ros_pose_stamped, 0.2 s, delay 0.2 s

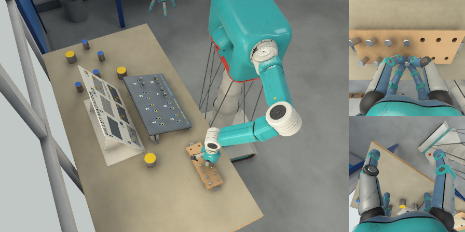R 322 -399 215, 0 0 -100, 0 100 0, 126, tips 0 -73 123, 72 0 123, 0 72 123, -72 0 123. L 324 493 44, 0 0 -100, 82 -58 0, 9, tips 0 12 124, 12 0 124, 0 -11 124, -11 0 124. Base. Camera 625 998 1303, -14 -52 -84, -97 26 0
right_pose: {position: {x: 0.3222, y: -0.3988, z: 0.2153}, orientation: {x: 0.000, y: -1.000, z: 0.000, w: 0.001}}
right_gripper: {position: 0.1261}
right_thumb: {thumb_x: 0.0000, thumb_y: -0.0726, thumb_z: 0.1232}
right_index: {index_x: 0.0724, index_y: 0.0000, index_z: 0.1233}
right_middle: {middle_x: 0.0000, middle_y: 0.0724, middle_z: 0.1233}
right_ring: {ring_x: -0.0724, ring_y: 0.0000, ring_z: 0.1233}
left_pose: {position: {x: 0.3241, y: 0.4933, z: 0.0441}, orientation: {x: 0.887, y: 0.461, z: -0.002, w: 0.000}}
left_gripper: {position: 0.0095}
left_thumb: {thumb_x: 0.0000, thumb_y: 0.0118, thumb_z: 0.1238}
left_index: {index_x: 0.0115, index_y: 0.0000, index_z: 0.1239}
left_middle: {middle_x: 0.0000, middle_y: -0.0111, middle_z: 0.1240}
left_ring: {ring_x: -0.0114, ring_y: 0.0000, ring_z: 0.1239}
base: {forward: 0.0000, left: 0.0000, turn_left: 0.000}

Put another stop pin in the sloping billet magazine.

right_pose: {position: {x: 0.3221, y: -0.3987, z: 0.2153}, orientation: {x: 0.000, y: -1.000, z: 0.000, w: 0.000}}
left_pose: {position: {x: 0.3312, y: 0.4798, z: 0.0734}, orientation: {x: 0.888, y: 0.461, z: 0.004, w: 0.002}}
left_gripper: {position: 0.0000}
left_thumb: {thumb_x: 0.0000, thumb_y: -0.0066, thumb_z: 0.1124}
left_index: {index_x: -0.0127, index_y: 0.0000, index_z: 0.1067}
left_middle: {middle_x: 0.0000, middle_y: 0.0146, middle_z: 0.1061}
left_ring: {ring_x: 0.0117, ring_y: 0.0000, ring_z: 0.1075}
